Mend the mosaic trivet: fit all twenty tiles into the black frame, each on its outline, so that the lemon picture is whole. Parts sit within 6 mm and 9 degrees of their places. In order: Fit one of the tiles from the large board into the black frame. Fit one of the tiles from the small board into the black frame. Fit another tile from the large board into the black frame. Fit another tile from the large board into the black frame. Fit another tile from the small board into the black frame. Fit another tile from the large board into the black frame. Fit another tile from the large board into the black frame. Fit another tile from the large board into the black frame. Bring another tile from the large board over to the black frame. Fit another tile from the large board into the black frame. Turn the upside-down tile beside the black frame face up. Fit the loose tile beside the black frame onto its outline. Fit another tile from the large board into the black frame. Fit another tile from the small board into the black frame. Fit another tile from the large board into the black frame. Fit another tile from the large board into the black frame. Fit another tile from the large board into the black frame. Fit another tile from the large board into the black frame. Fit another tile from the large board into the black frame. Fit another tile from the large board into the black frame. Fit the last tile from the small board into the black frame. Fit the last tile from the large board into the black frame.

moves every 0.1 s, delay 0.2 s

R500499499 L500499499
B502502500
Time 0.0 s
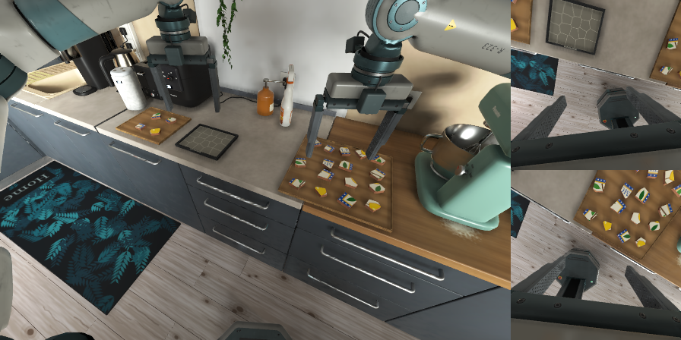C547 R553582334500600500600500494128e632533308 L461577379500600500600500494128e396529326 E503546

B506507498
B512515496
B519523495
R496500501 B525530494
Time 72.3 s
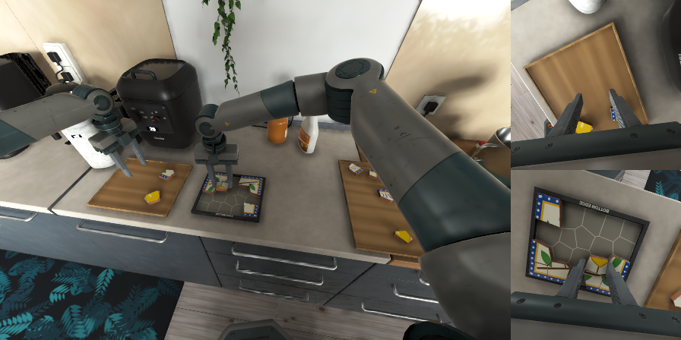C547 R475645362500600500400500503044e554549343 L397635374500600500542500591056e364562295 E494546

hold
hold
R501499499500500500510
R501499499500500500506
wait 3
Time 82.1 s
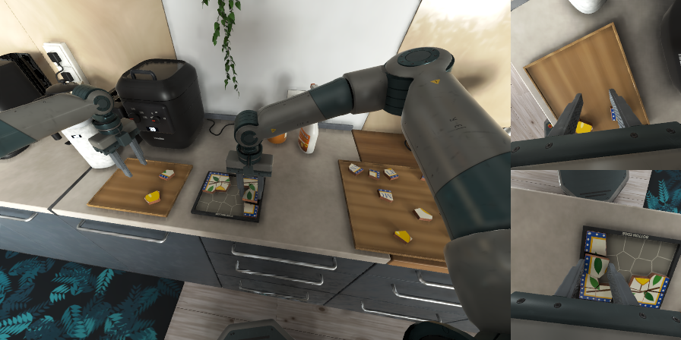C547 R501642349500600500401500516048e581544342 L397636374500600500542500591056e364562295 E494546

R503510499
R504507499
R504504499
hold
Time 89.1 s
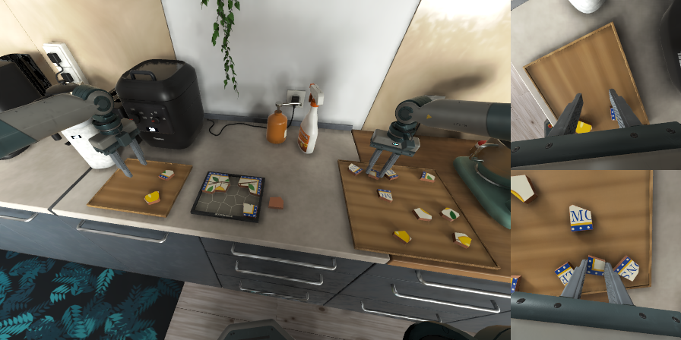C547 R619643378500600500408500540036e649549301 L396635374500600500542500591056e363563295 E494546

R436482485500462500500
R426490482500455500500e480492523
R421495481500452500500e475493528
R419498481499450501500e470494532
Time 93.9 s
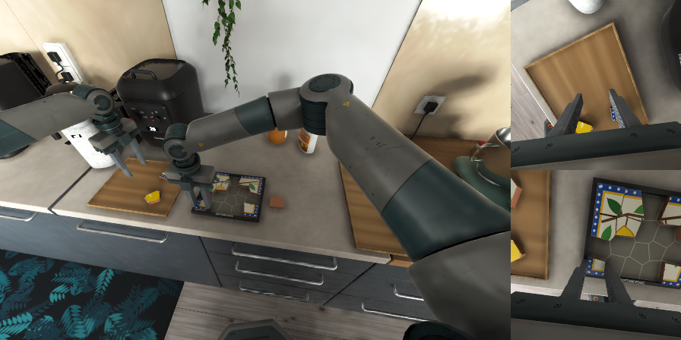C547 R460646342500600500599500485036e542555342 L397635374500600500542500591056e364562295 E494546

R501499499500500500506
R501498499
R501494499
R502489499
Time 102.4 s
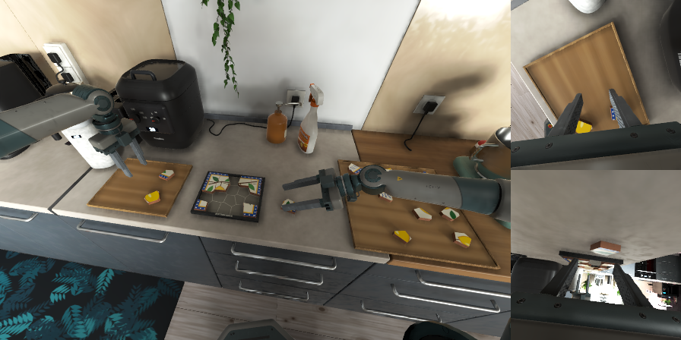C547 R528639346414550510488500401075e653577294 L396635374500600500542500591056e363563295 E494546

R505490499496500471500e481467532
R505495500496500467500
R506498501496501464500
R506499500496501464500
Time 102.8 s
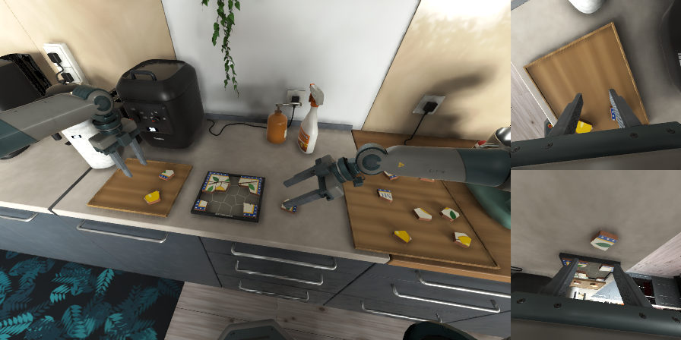C547 R530636346433574507489500401075e648565303 L396635374500600500542500591056e363563295 E494546

R506499500496501463500
R506499499496500464500e437464553
R506498499496500464500
R505498498497500469500
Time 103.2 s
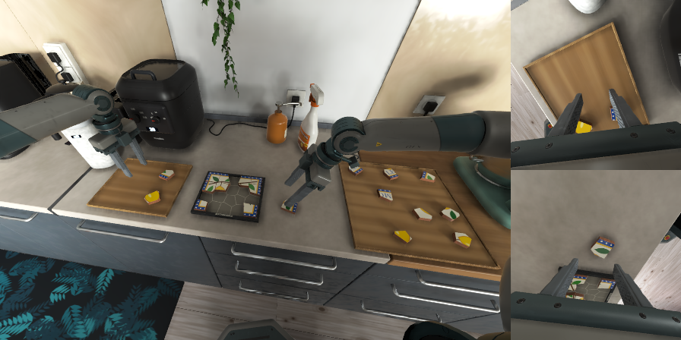C547 R532636346468595504488500401075e633554319 L396635374500600500542500591056e363562295 E494546

R504498498498500476500
R503498498499500485500
hold
hold
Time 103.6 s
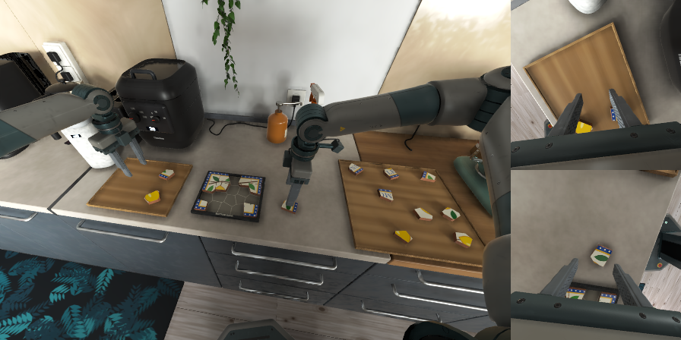C547 R533635346498600501488500401075e616545330 L397635374500600500542500591056e364562295 E494546

hold
hold
hold
hold
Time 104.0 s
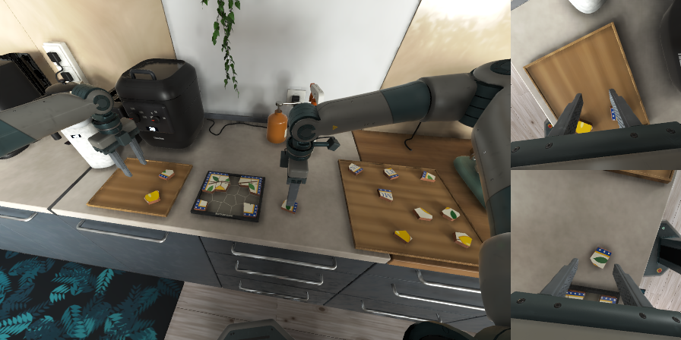C547 R533635346500600500488500401075e614544331 L396635374500600500542500591056e364562295 E494546

hold
R500500499
R500501499
hold
R500500499
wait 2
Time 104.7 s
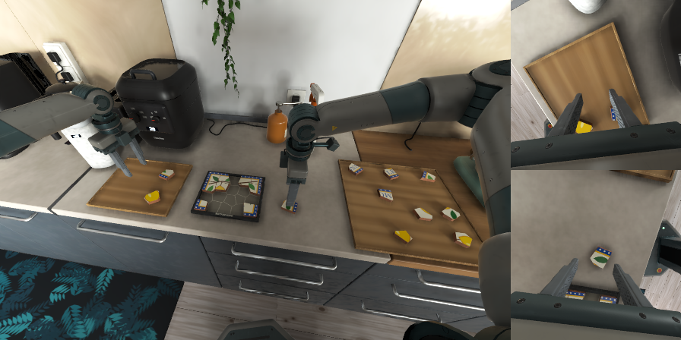C547 R533635346500600500488500401075e614545331 L396635374500600500542500591056e364562295 E494546

R501499498500495500500
R501499498500488500496
R502499497500478500500
R502499497500469500492
R502499496500461500500e500499500
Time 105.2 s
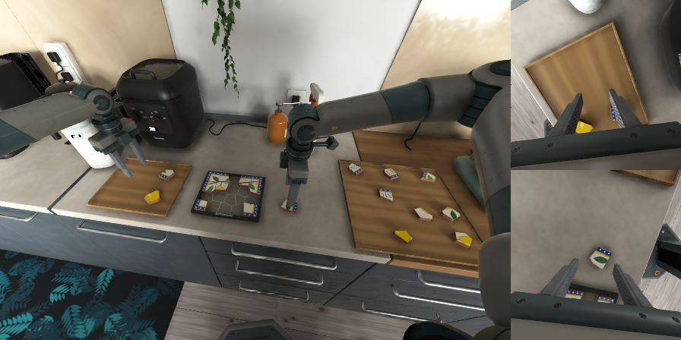C547 R533635346500600500499500400071e614545331 L396635374500600500542500591056e364562295 E494546

R502500496500456500497e500498500
R502501495500453500500
R503504495500452500496
R503508495500455500500
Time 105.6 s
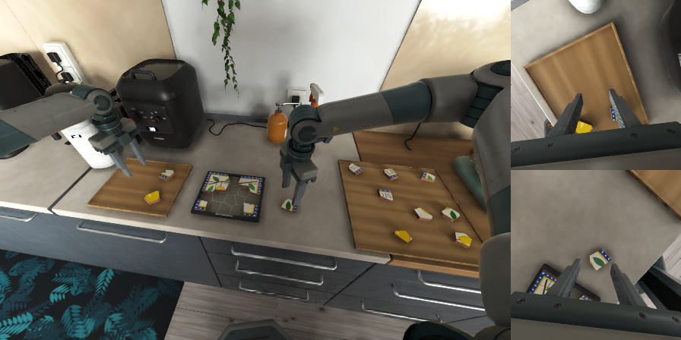C547 R534636345500600500545500411064e614545331 L396635374500600500542500591056e364562295 E494546

R503512496500459500500
R502515496500466500500
R502515497500472500500
R501512498500481500500
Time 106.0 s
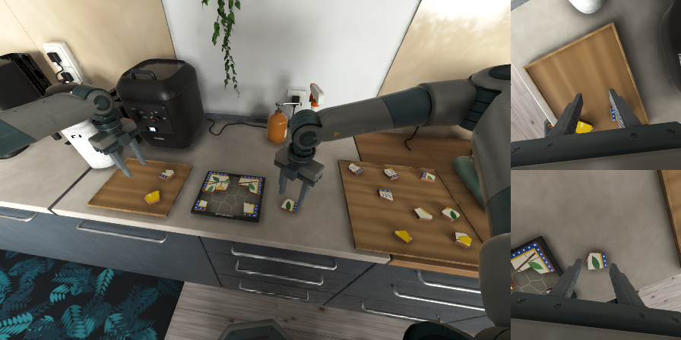C547 R534639344500600500581500442060e615547331 L396635374500600500542500591056e364562295 E494546

R501508498500489500500e496503502
R501504499500495500500
hold
hold
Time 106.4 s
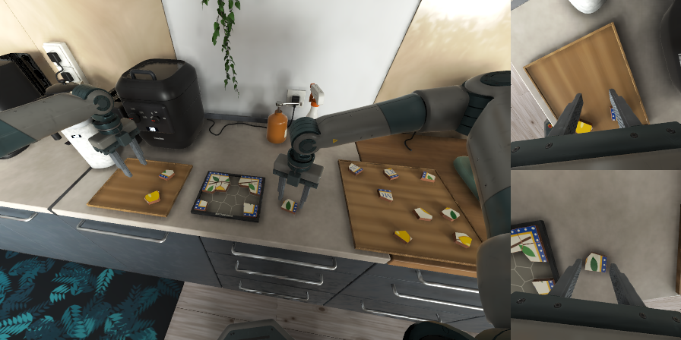C547 R534643343500600500590500457060e615549331 L396635374500600500542500591056e364562295 E494546

hold
R501508499
R501516498
R501518498
R500512499
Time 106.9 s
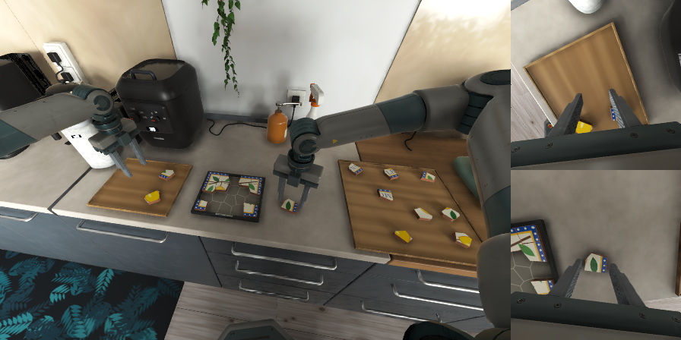C547 R535644343500600500590500457060e614550332 L396635374500600500542500591056e364562295 E494546

R500506499
hold
hold
hold
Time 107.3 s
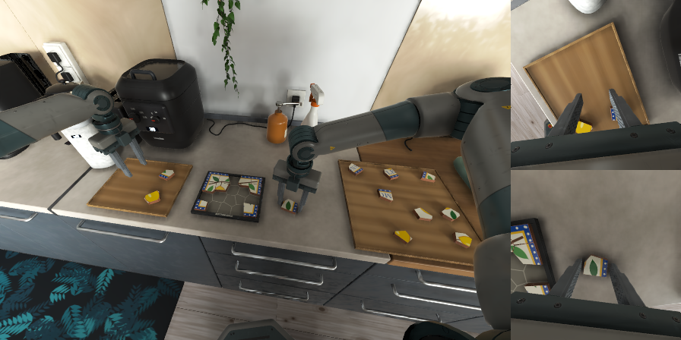C547 R534648343500600500590500457060e614552332 L396635374500600500542500591056e364562295 E494546

R501499499500500500460
R501499499500500500460
R501499499500500500460
R501499499500500500490
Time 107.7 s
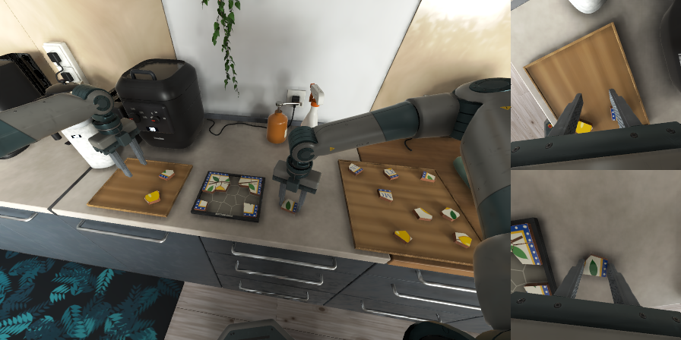C547 R534649343500600500590500457048e614552332 L396635374500600500542500591056e364562295 E494546

R501493499500500500490
R500483499500500500490
R499475500
R498474500
R491477500500498500500
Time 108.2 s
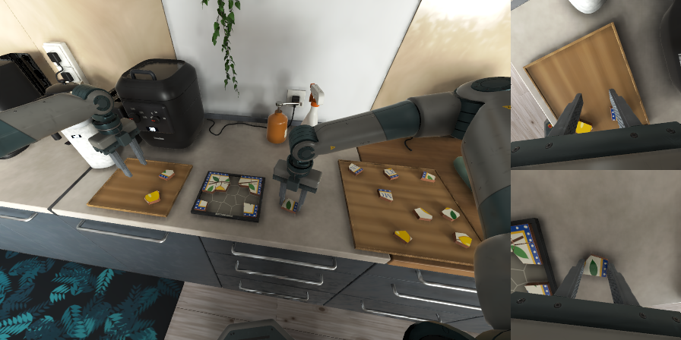C547 R534646343500600500590500457048e614550332 L396635374500600500542500591056e364562295 E494546

R480479502500496500500
R465483505500494500500e466489515
R452488508500492500500e452493520
R444495509500490500500e446497521
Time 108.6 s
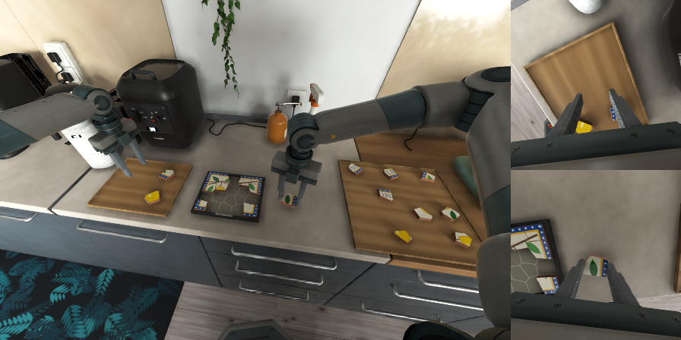C547 R530638344500600500591500460048e610546334 L396635374500600500542500591056e363562295 E494546

R442503509500489500500e444504520
R448509508501490501500
R457512506501492501500
R469511504501494501500
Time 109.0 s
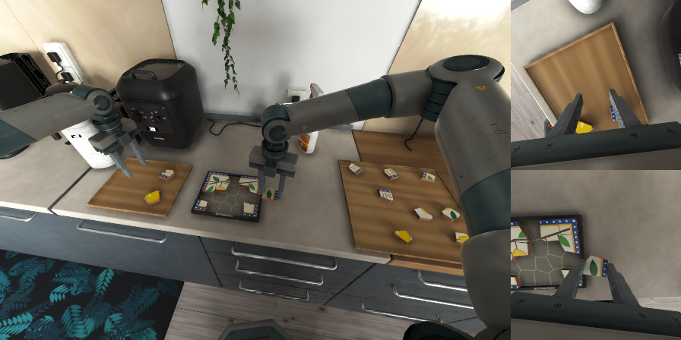C547 R513637347501600499595499470048e592546340 L397635374500600500542500591056e364562295 E494546

R480508502
R490504502
hold
hold
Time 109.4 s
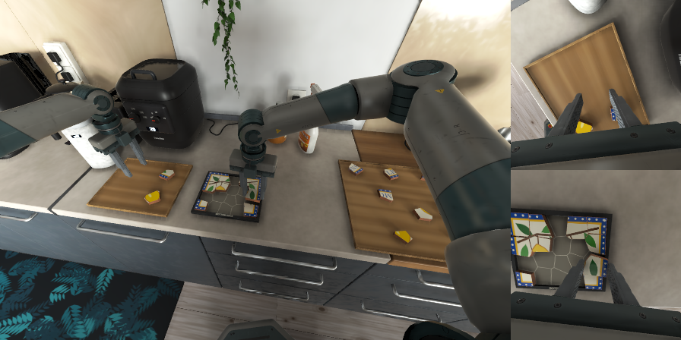C547 R502641349500600500597500476048e583549342 L397635374500600500542500591056e364562295 E494546

hold
R501499499500499500500
hold
R501501498
R501504498
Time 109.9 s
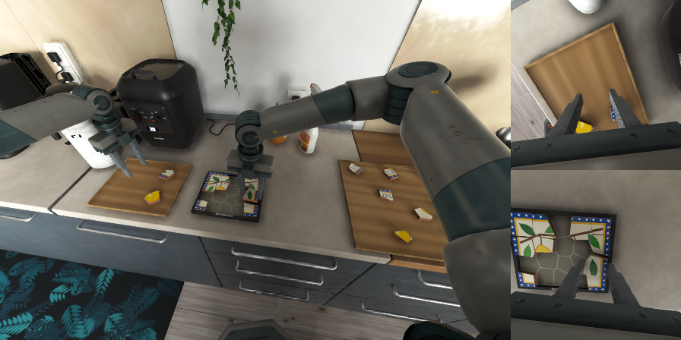C547 R502641349500600500597500477048e583549342 L397635374500600500542500591056e364562295 E494546

R501508497
R501511498
R502511499
R504509500
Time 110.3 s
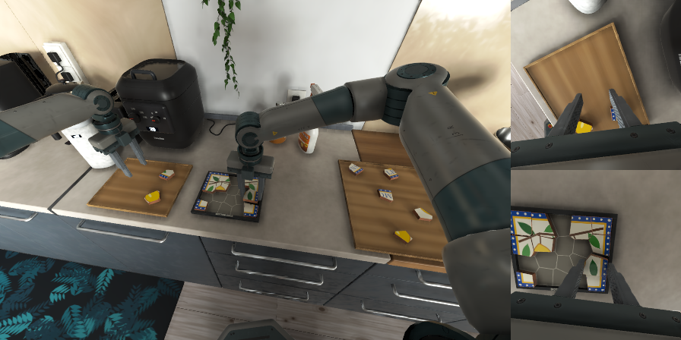C547 R502643349500600500597500477048e583551343 L397635374500600500542500591056e364562295 E494546

R504506500
hold
hold
hold
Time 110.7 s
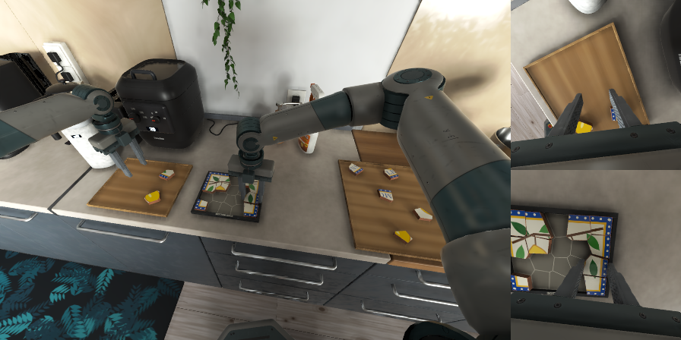C547 R502646349500600500597500477048e583552343 L397635374500600500542500591056e364562295 E494546

hold
hold
hold
R502498499
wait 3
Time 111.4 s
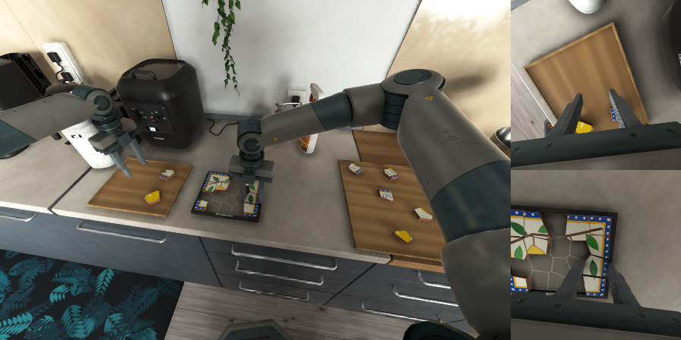C547 R503646349500600500597500477048e583552342 L397635374500600500542500591056e364562295 E494546

R501499499500500500510
R501499499500500500505
hold
hold
R501498499
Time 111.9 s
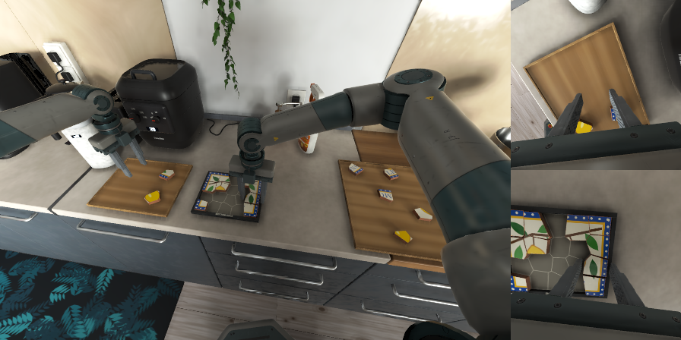C547 R503646349500600500597500477053e583552343 L397635374500600500542500591056e364562295 E494546

R501494499
R501489499
R503484500
R507480501
R519478506
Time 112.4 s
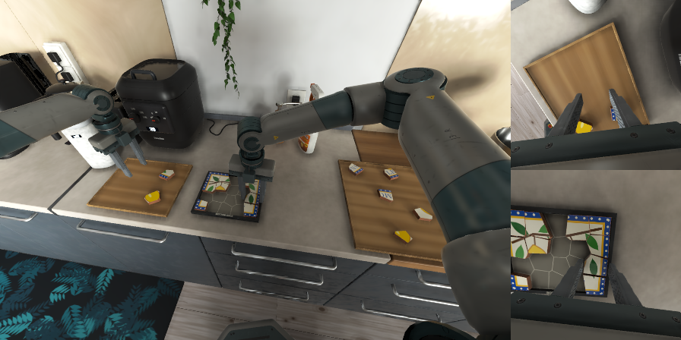C547 R503644349500600500597500477053e584551342 L397635374500600500542500591056e364562295 E494546

R533478510500500500503e530486492
R549482515e545487487
R562487520
R571493523
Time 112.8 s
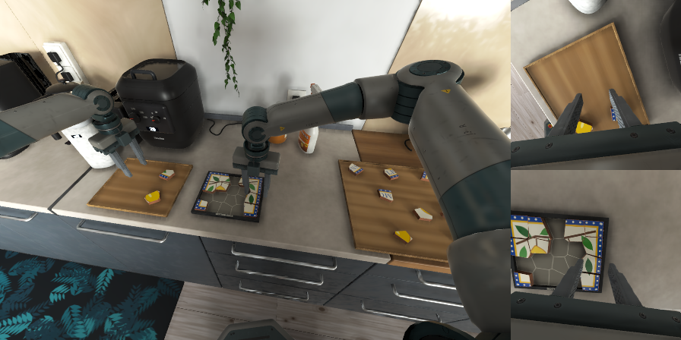C547 R509638351500600500597500477056e593546340 L397635374500600500542500591056e364562295 E494546

R577496525500500500504
R579498526e558502473
R580499526e555502471
R580499526e549502471
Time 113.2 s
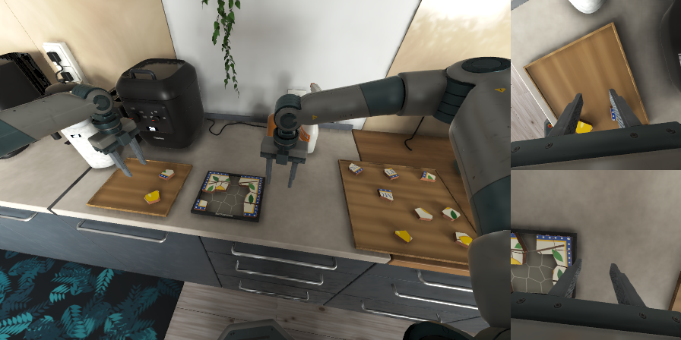C547 R532635359500600500597500477060e613545332 L397635374500600500542500591056e364562295 E494546

R579500526500500499505e545506471
R579500527e539504472
R579500526
R579500526
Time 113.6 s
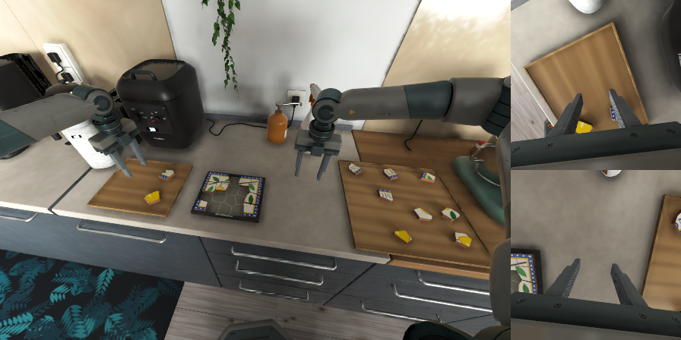C547 R555635367499600500597501477065e626546324 L396636374500600500542500591056e363563295 E494546

R578501526
R574505525
R568509523e514508487
R557511518e508507493
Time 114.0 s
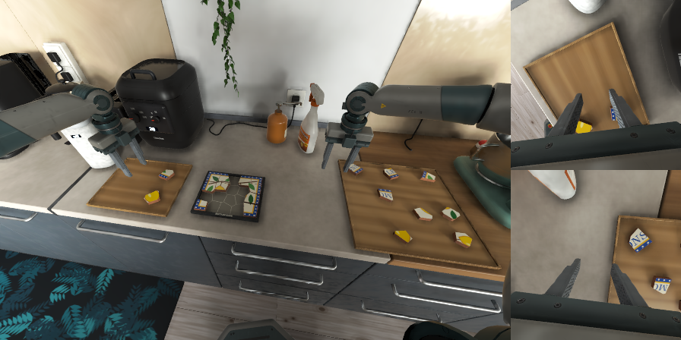C547 R584635377500600500597500477065e639549313 L396635374500600500542500591056e363562295 E494546

R545511514
R529509509
R517506505
R508503502
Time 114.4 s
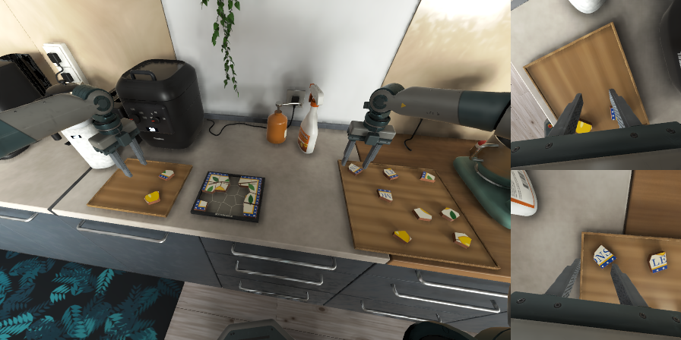C547 R602640383500600499597500477065e642552310 L396636374500600500542500591056e363563295 E494546

hold
hold
hold
hold
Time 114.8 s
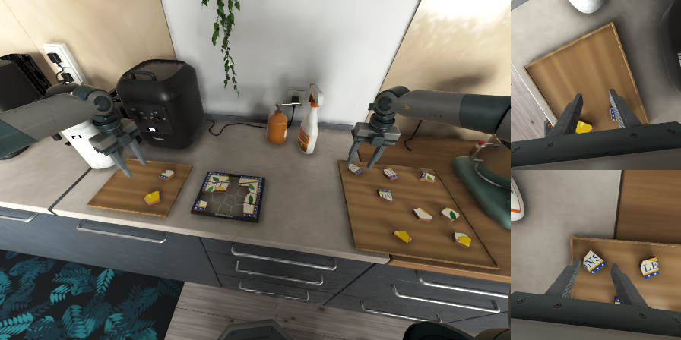C547 R605641384500600500597500477065e642552310 L396636374500600500542500591056e363563295 E494546

hold
R499498499
R498498499
hold
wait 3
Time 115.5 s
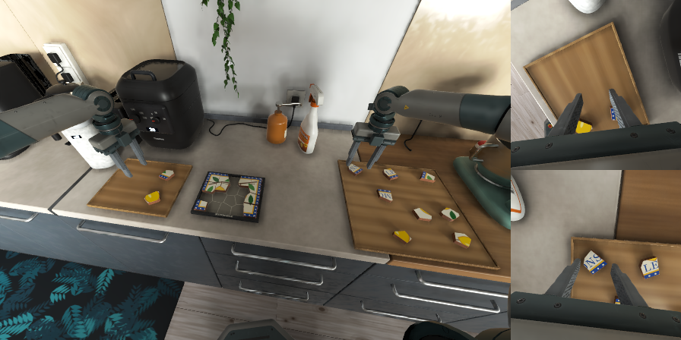C547 R605641384500600500597500477065e642552310 L396636374500600500542500591056e363563295 E494546

R500508499
R500515499500501501500
R500517499
R500512499
R500506499
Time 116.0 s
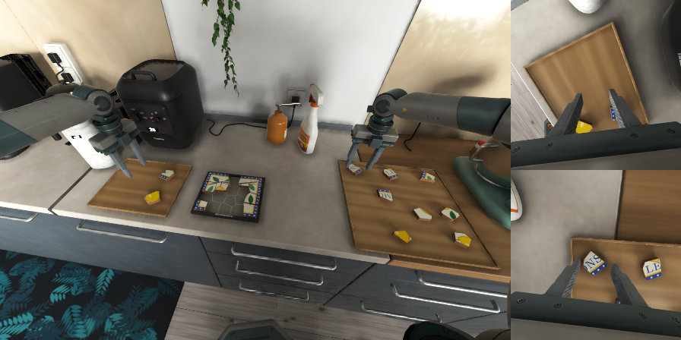C547 R605645385500600500597500477065e642554311 L396636374500600500542500591056e363563295 E494546

R500502499501500499460
R500500499501500499460
R499499499500500500460
R500499499500500500490
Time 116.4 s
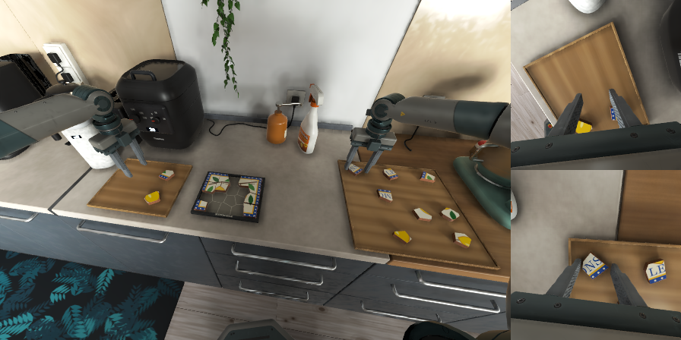C547 R605647385500600500597500477054e642555311 L396636374500600500542500591056e363563295 E494546

R499497499500500500490 L502499499
R498489498500501500490 L510500501
R494480496 L521502502
R483473491500503500500 L538505506
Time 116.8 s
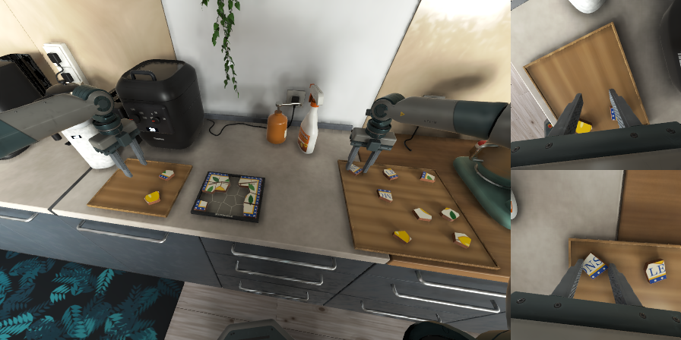C547 R605646385500600500597500476053e642554311 L397636374500600500542500591056e364563295 E494546

R469472486500506500500 L551509508
R453477480500509500500e491486508 L554511508
R440483475500511500500e486487513 L547512507
R429490470499513500500e481491518 L532509504
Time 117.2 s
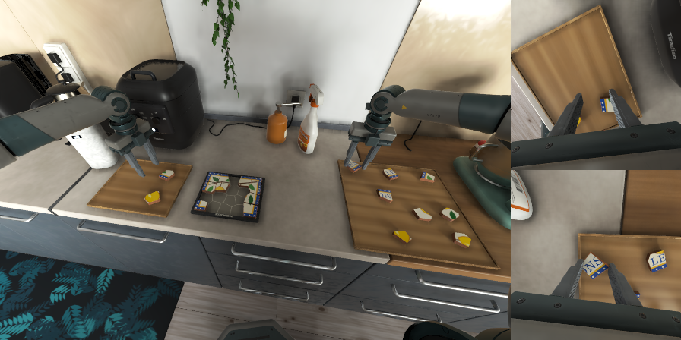C547 R596638381500600501596500471053e641551311 L411638377500600500542500591056e370565302 E494546

R423494468499514500500e475493523 L519506502
R421497466499514501500e469495527
R421498466500514501500e466495528
R421498467500515501500e461495530
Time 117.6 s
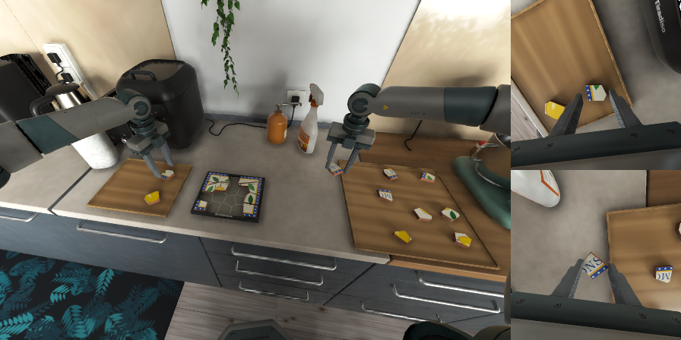C547 R573635372501600500590499457053e635547317 L420641378500600500542500591056e374566306 E494546

R422498467500515501500e455496532
R422499467500515501500e452497532
R422499466500515501500e446498532
R421499466500515501500e442499531
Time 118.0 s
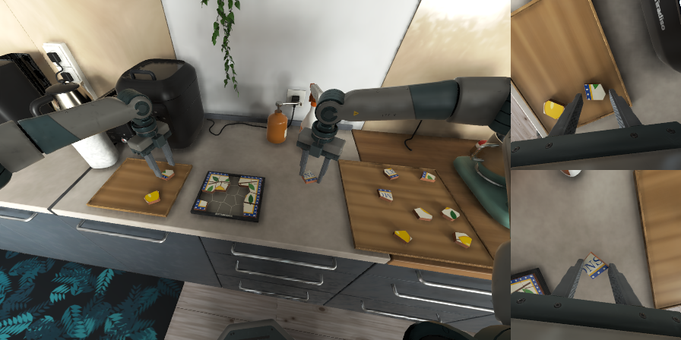C547 R547635361500600500582500442053e621545327 L420641378500600500542500591056e375566306 E494546

R422500466500515501500e435501530
R422501466499514500500e431502528
R423502467499514500500e428503525
R427505469500514501500e430506520
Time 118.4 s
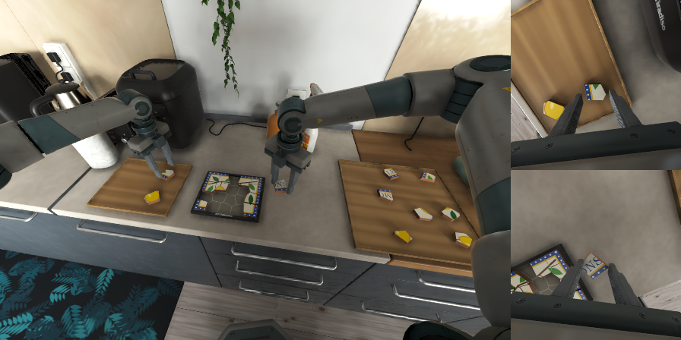C547 R524635352500600501572500431053e607544334 L420641378500600500542500591056e375566306 E494546

R434509472500513501500e435507515
R445511476500511501500e445510510
R457511481500508501500 Le503498503
R471509487500505501500
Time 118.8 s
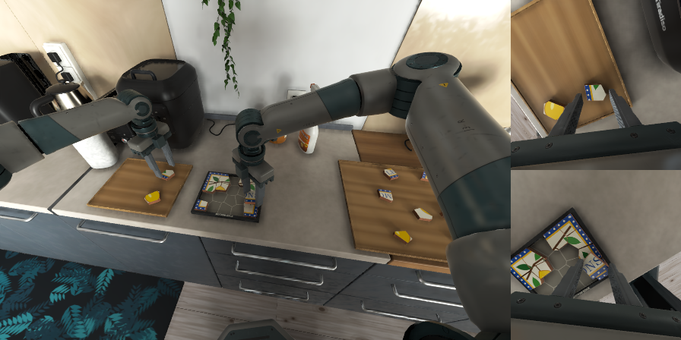C547 R498638341501600500559499419053e579545343 L420641378500600500542500591056e375566305 E494546

R483506492501503501500
hold
R498501497
hold
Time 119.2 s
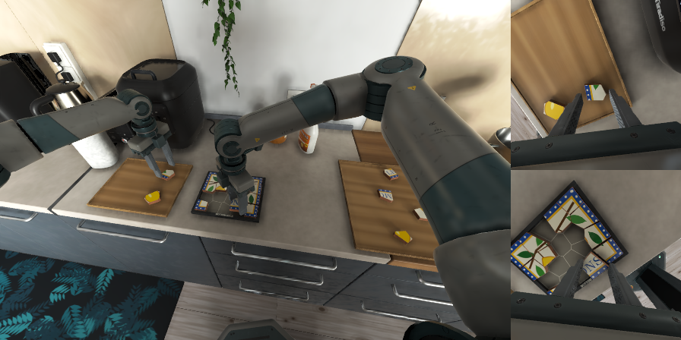C547 R490641338500600500555500417053e571547344 L420641378500600500542500591056e375566306 E494546

hold
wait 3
R502499500
R503499500
hold
